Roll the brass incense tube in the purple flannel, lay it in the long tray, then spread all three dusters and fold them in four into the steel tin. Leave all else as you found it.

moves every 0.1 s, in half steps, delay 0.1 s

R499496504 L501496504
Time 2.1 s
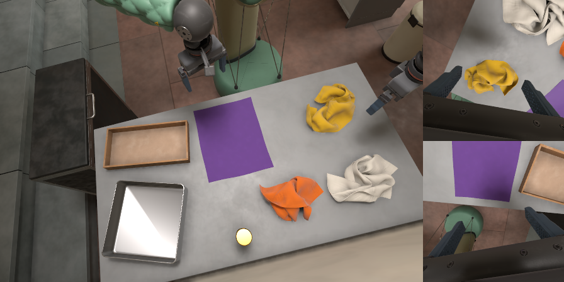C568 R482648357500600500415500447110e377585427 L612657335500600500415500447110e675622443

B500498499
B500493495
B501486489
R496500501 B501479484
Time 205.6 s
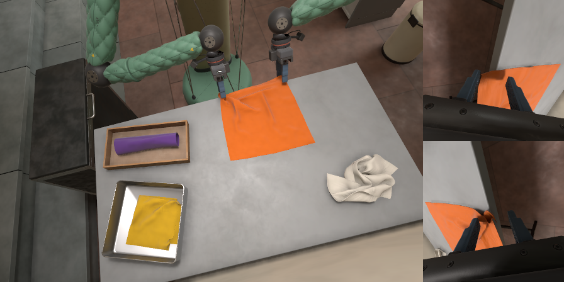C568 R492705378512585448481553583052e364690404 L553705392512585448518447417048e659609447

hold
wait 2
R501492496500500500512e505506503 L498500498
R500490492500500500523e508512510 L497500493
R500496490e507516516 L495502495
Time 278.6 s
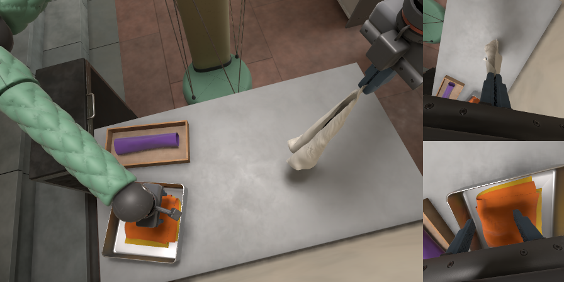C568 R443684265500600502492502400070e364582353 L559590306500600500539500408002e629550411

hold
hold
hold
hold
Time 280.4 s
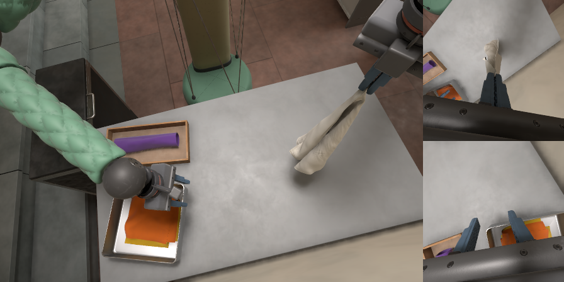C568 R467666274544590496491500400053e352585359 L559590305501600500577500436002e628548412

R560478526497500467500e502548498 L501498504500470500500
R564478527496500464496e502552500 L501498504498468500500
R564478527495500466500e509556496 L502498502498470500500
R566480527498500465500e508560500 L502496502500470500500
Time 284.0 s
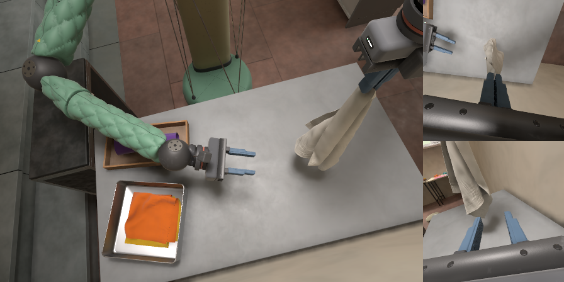C568 R515657291597521491491500400041e356636366 L559590306501600500599499514002e627543413

hold
hold
hold
hold
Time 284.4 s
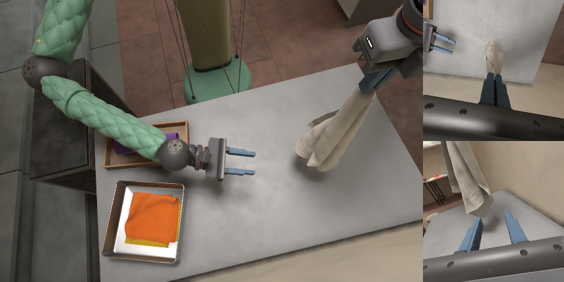C568 R515657291597521491491500400041e356636366 L559590306501600500599499514002e627543413

hold
hold
hold
hold
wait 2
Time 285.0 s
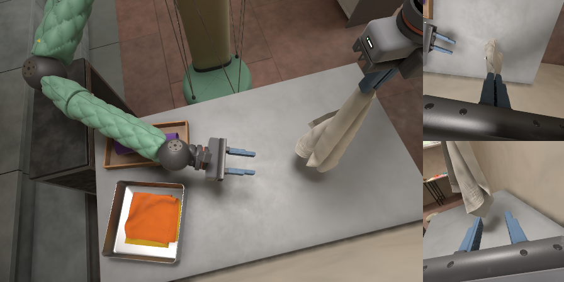C568 R515657291597521491491500400041e356636366 L559590306501600500599499514002e627543413

hold
hold
hold
hold
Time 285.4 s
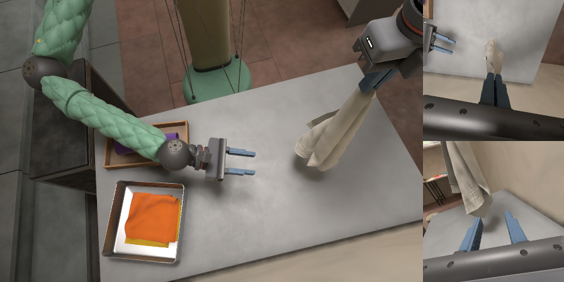C568 R515657291597521491491500400041e356636366 L559590306501600500599499514002e627543413

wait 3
R512496503494500499500
R526496504486498499497
R542498505476496499500 L502496502
R550496505470496497500e554540490
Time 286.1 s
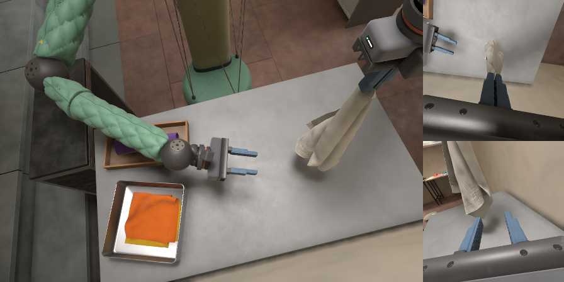C568 R517657291598520491492495400041e358637366 L559590306501600500599499514002e627543413

R552498506468496497500e555542492
R554496504468496497496e561546493
R552496504468496497500e564548496
R552498504468494497500e566550499
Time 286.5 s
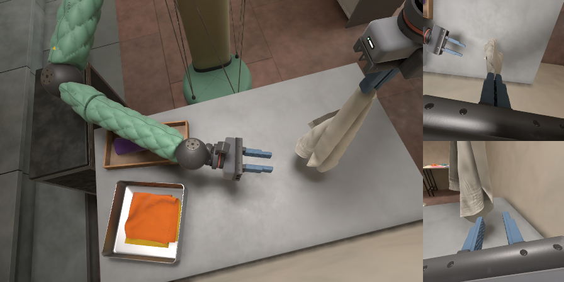C568 R528657292598516490495473404034e367644365 L559590305501600500599499514002e627543413

R551498501468494497500e568550499
R551500501470496495500e568546499
R553500502478498497500e568538497
R551498499486498499496e567526495
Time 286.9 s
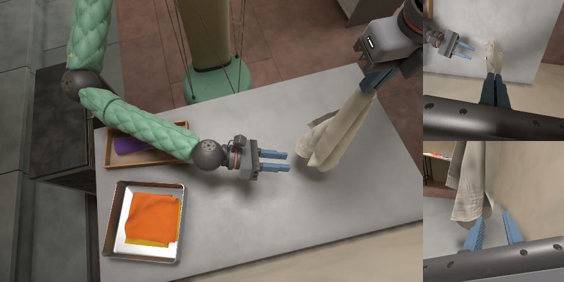C568 R539657292599511491498452412034e378652364 L559590306501600500599499514002e627543413

R549500499e563518492
R549502499e561514491
R547502500e559512491
R539500499e553508492
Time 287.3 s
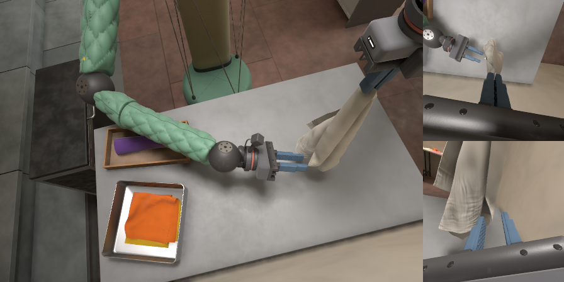C568 R551658291599510492498447415030e388655363 L559590306500600500599499514002e627543413

R527498498
R518496500
R508496502
hold
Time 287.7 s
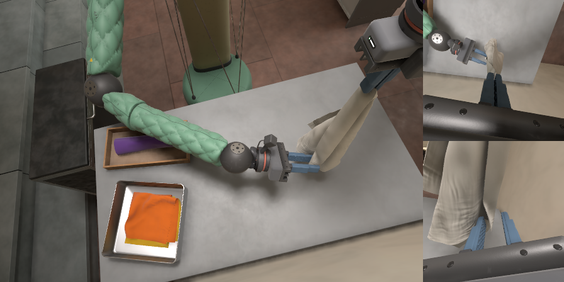C568 R557659291599510492498447415030e394655361 L559590306500600500599500514002e627543413

hold
hold
hold
hold
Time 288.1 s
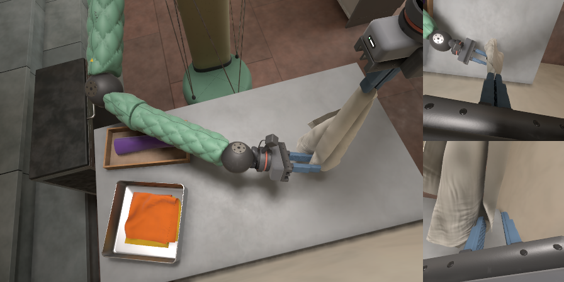C568 R558659291599510492498447415030e395655361 L559590306500600500599500514002e627543413

R496494501
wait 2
R498496502
hold
R498496502500500500486
R499498504
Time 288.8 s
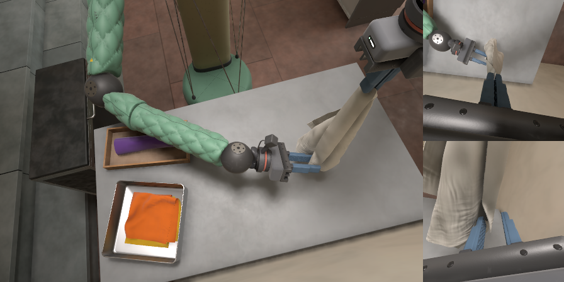C568 R557659290599510492498447415030e395655361 L559590306500600500599500514002e627543413

R499498506498500500474
R500500508
hold
R499498506
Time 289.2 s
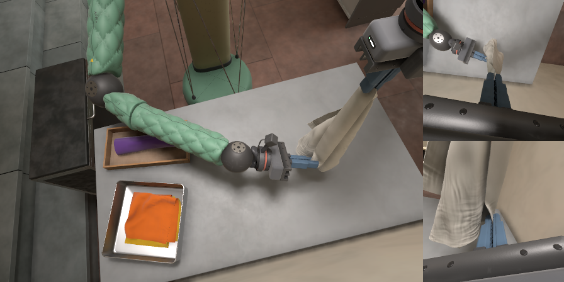C568 R558659291599510492498447416002e395655361 L559590306500600500599500514002e627543413

hold
hold
hold
hold
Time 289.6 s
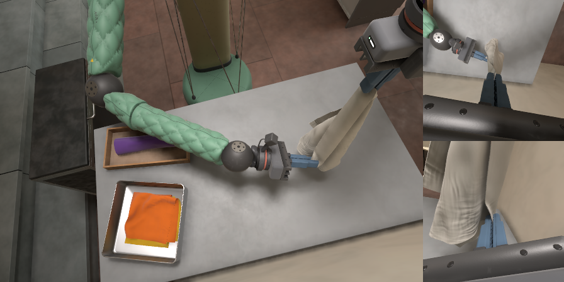C568 R558660292599510492498447416002e394656362 L559590306500600500599500514002e627543413

hold
hold
hold
R485490501505502503500 L502494500500496502500
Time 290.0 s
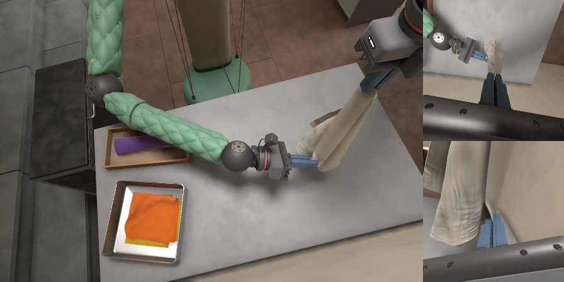C568 R558660292599510492498447416002e394656362 L559590306500600500599500514002e627543413

R471484500510506509500 L508490500499492506500
R458476497513508515500e460414466 L515488497498488508500
R451472497516508518500e455390461 L517490498498486510500
R444466493520508521500 L517492496497484512500
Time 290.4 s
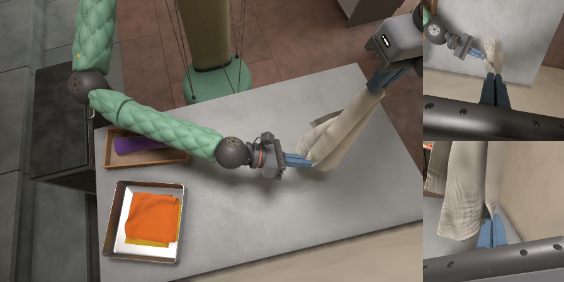C568 R552657291598518488498453412002e388645358 L562588305496600500598504520002e629543414

R446468496520508521500 L517496496497484512500
R450466495520510521500 L519504496499488512500
R450468493520510521500 L519512498500488510500
R450468493517506526500e493382484 L519520498500488510500
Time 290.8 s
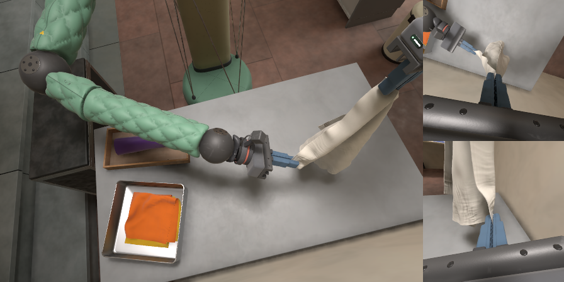C568 R541651289593533485497466406002e377616351 L566589304488599498595512529002e632546417

R452470495511502531500e505382487 L517524498500490510500
R450466495509500535500 L517528498500490510500
R448466494510500537500 L515532497498488510500
R450466495510500537500 L507530497498490510500
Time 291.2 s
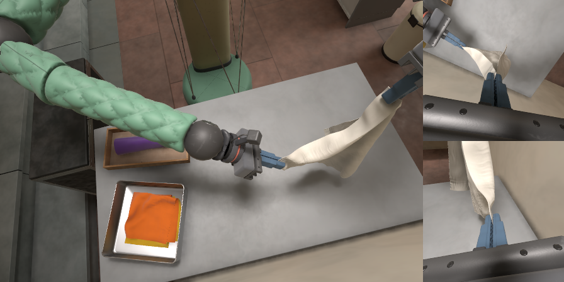C568 R530645287583554487502474403002e373588349 L570595302481598497591519537002e636551419

R450464493508500537500e523424499 L502530498500490508500
R454468496509500535500e529434498 L500528498501492506500
R456466496509500535500 L500526498501494506500
R461466499508498537500 L498526498501494504500
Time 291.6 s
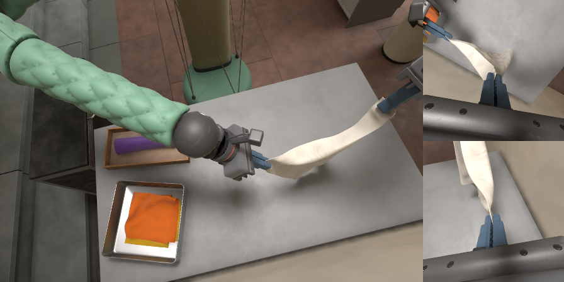C568 R520638286567574491507482402002e375569351 L571602301476597495587524543002e639556420

R466466498506498536500 L498528498499494504500
R467468499504496536500e555452494 L498528498499494504500
R469468499504496536500 L500528498501494506500
R471468500504496538500 L498530500501494504500
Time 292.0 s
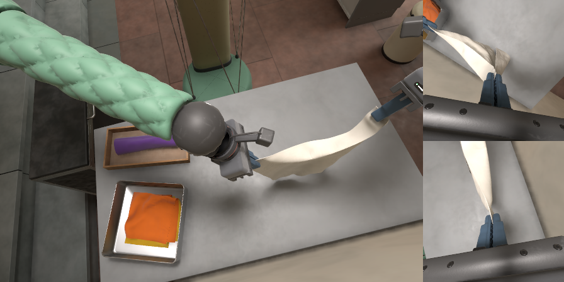C568 R513632285546589495513488402002e380556352 L571608300473596494584527546002e640560420

R473470500502496537500 L498532500501494504500
R473470500502494537500 L498528500499494504500e491518484
R475468501502494535500e573468496 L498528500501494504500
R477470501503496533500e571474496 L498526500501494504500
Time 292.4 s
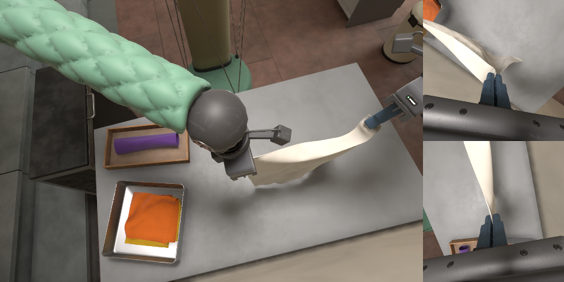C568 R508626284521598498519494402002e390545352 L571616300470595493581530550002e641563420

R483474502502496529500e565484494 L498526502499496504500
R487480501501496521500e555494494 L498518502500496502500
R491488502501498515500 L498510502500498502500
R491490502 L496502501
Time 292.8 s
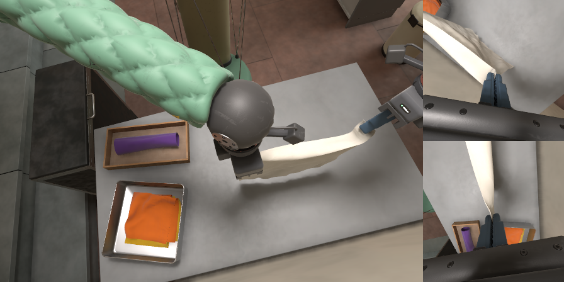C568 R505622284502600500522499402002e399537354 L572621300467594493579531553002e642566420

hold
hold
R498498502
hold
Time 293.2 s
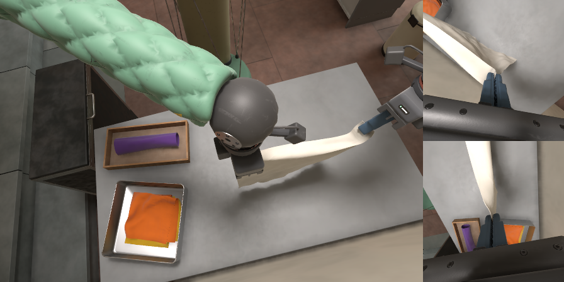C568 R504621284500600500522500402002e400536354 L571621299467594493579532552002e642566420

hold
R499498504 L498496502
R499500504 L496496501
hold
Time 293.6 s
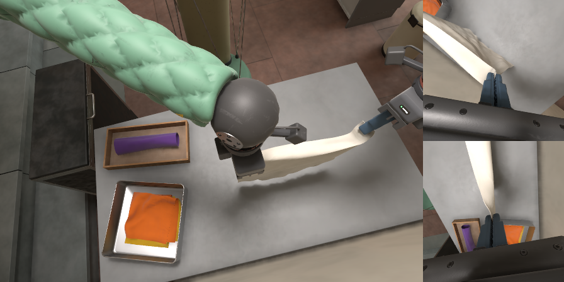C568 R505621284500600500522500402002e401536354 L572621299467594493579532552002e642566420

hold
hold
hold
hold
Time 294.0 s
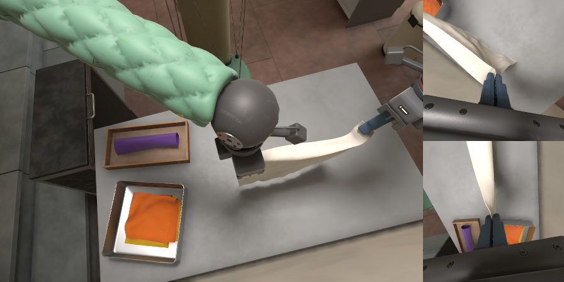C568 R505622284500600500522500402002e401536354 L571621299467594493579532552002e642566420

hold
hold
hold
L495496503
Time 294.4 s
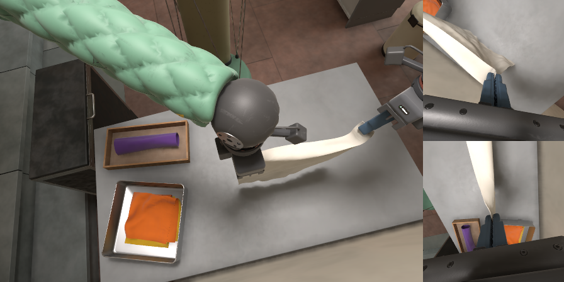C568 R505622284500600500522500402002e401536354 L571621299467594493579532552002e642566420

hold
R496502501 L498502502
R496518499 L500516498500502500500
R497536497 L500536498498504500500
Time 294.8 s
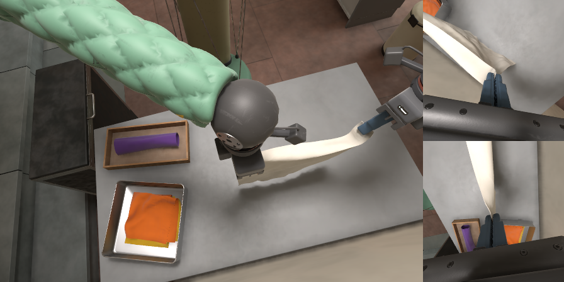C568 R505622284500600500522500402002e401537354 L571622299467594493579532552002e642566420

R494556501496500499500e516536483 L501554504496504499500
R491566510490500498500e507528487 L499564514494504499500
R489558528482500496500 L496558528490504498500
R486550544480500496500 L490554545490504498500
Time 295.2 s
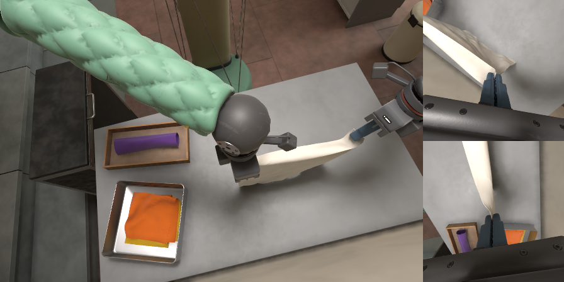C568 R504635285501600495522495402002e400540352 L572634300467594491581533549002e643571421

R481540555482500496500 L487542557490502498500
R482536562486500497500e474524496 L484534560492502498500
R482534563486500497500e468532495 L485534564494502499500
R483534564486498497500 L485534566494502499500
